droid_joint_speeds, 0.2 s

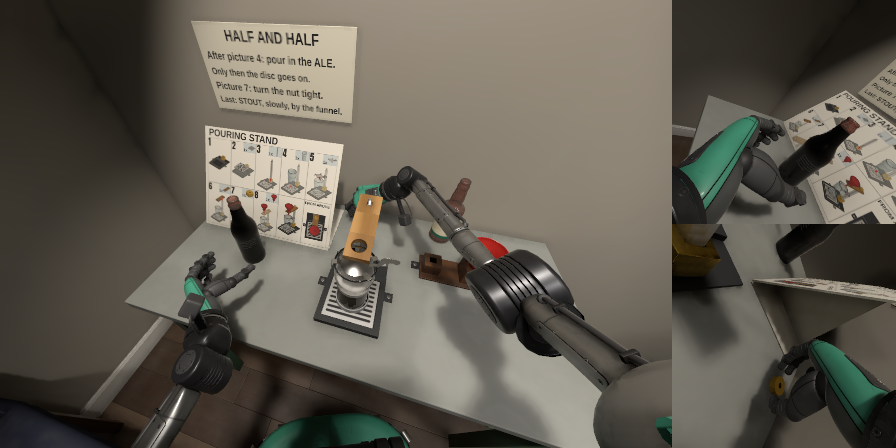R joints 60 14 -29 45 66 -61 -94, 696 -139 26, 43 -3 -90, 9 100 1, 42, tips 15 18 125, 24 76 126, 6 75 125, -10 40 67, -21 39 60. L joints -19 23 -18 130 123 49 -29, 460 209 107, 90 -33 -27, -35 -94 0, 88, tips 15 5 124, 21 -98 126, 4 -98 125, -13 -98 121, -28 -97 106. Torso joints 227. Base. Head -4 37. Camera 149 -6 530, 70 -6 -71, -7 -100 1

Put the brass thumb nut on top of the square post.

[0.14, -0.13, 0.03, -0.44, 0.06, 0.10, -0.27, 0.56, 0.000, 0.000, 0.000, 0.000, 0.000, 0.000, 0.000, 0.000, 0.000, 0.000, 0.000, 0.000, 0.000, 0.000, 0.000, 0.01, 0.00, 0.00, 0.00, 0.00, 0.00, 0.00, 0.08, 0.000, 0.000, 0.000, 0.000, 0.000, 0.000, 0.000, 0.000, 0.000, 0.000, 0.000, 0.000, 0.000, 0.000, 0.000, 0.000, 0.000, 0.000, 0.00, 0.00, 0.00]
